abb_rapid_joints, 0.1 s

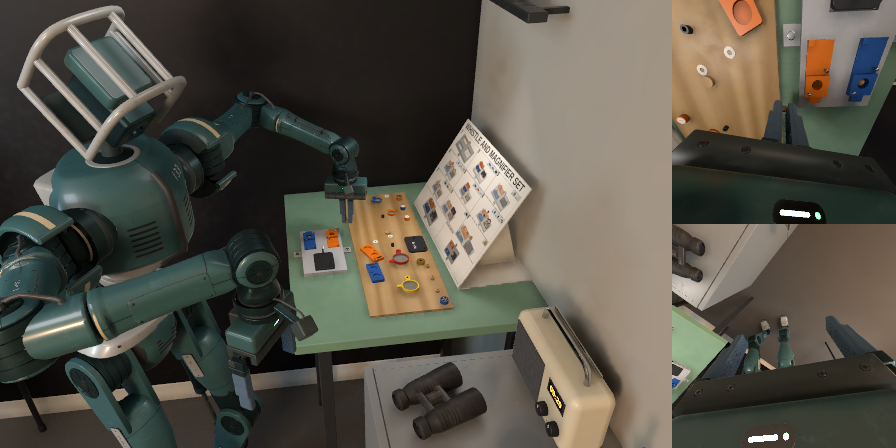R joints 111 43 -96 89 -75 98 -133, 495 -223 260, 0 0 -100, 0 -100 0, 110. L joints 95 106 -108 112 83 -78 -66, 278 517 53, 0 1 -100, -96 -28 0, 7. Torso joints 465. Base. Camera 871 -718 904, -38 75 -54, 90 43 -4
T_ROB_R: MoveAbsJ [110.5,42.7,-96.4,89.0,-75.0,97.8,-133.5], vmax, fine, tool0;
T_ROB_R: g_MoveTo 110.0;
T_ROB_L: MoveAbsJ [94.6,105.8,-108.4,112.1,83.1,-77.5,-66.2], vmax, fine, tool0;
T_ROB_L: g_MoveTo 6.8;
Set_torso [464.8];
Set_base [0.0,0.0,0.0];

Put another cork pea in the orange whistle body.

T_ROB_R: MoveAbsJ [110.5,42.6,-96.4,88.9,-75.1,97.8,-133.5], vmax, fine, tool0;
T_ROB_L: MoveAbsJ [93.8,108.8,-109.8,120.9,80.4,-76.8,-60.0], vmax, fine, tool0;
T_ROB_L: g_MoveTo 5.3;
Set_base [0.0,0.2,0.0];
